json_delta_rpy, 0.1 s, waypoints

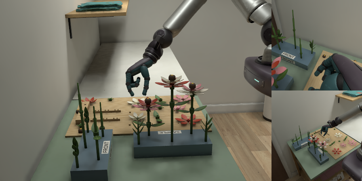R 566 24 153, -4 50 -87, 100 8 0, 16, tips 15 25 125, 15 69 126, 6 43 74, -10 41 66, -22 39 59. Base. Camera 572 1075 532, 0 -94 -33, -100 1 -4

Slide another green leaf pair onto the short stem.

{"arm": {"position": {"x": -74.9, "y": -79.2, "z": -96.0}, "rotation": {"roll": 0.4, "pitch": -0.3, "yaw": 3.8}, "thumb": {"thumb_x": 0.1, "thumb_y": 0.1, "thumb_z": 0.0}, "index": {"index_x": -0.1, "index_y": -0.3, "index_z": -0.1}, "middle": {"middle_x": -0.1, "middle_y": -0.1, "middle_z": -0.3}, "ring": {"ring_x": -0.1, "ring_y": -0.2, "ring_z": -0.5}, "little": {"little_x": 0.4, "little_y": -0.8, "little_z": -0.6}}, "base": {"forward": -0.8, "left": 0.2, "turn_left": 0.0}}
